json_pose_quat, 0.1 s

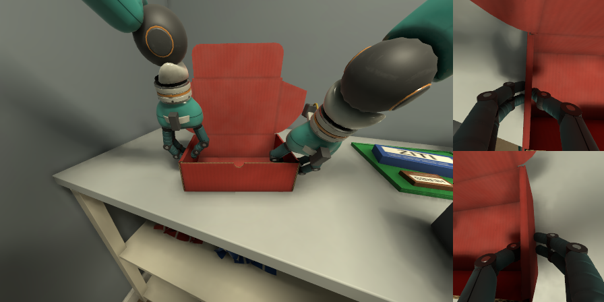R 507 -142 863, 53 12 -84, -1 -99 -15, 7, tips 0 -7 142, 12 16 144, -12 18 144. L 532 94 883, 28 0 -96, -2 -100 0, 3, tips 0 10 144, 12 -10 146, -12 -10 146. Base. Head 0 28. Camera 199 0 1066, 88 0 -47, 0 -100 0
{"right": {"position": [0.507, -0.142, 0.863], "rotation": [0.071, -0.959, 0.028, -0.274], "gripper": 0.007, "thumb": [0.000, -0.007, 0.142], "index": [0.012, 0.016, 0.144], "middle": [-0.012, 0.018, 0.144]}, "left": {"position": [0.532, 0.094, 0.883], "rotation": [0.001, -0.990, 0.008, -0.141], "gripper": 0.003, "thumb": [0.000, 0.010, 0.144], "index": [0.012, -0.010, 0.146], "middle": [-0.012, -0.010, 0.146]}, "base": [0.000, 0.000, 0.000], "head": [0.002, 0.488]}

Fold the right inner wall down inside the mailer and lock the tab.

{"right": {"position": [0.507, -0.143, 0.863], "rotation": [0.071, -0.959, 0.028, -0.273], "gripper": 0.000, "thumb": [0.000, 0.004, 0.138], "index": [0.012, 0.009, 0.143], "middle": [-0.012, 0.012, 0.143]}, "left": {"position": [0.531, 0.094, 0.876], "rotation": [0.000, -0.990, 0.008, -0.138], "gripper": 0.000, "thumb": [0.000, -0.021, 0.125], "index": [0.012, 0.015, 0.133], "middle": [-0.012, 0.014, 0.133]}}
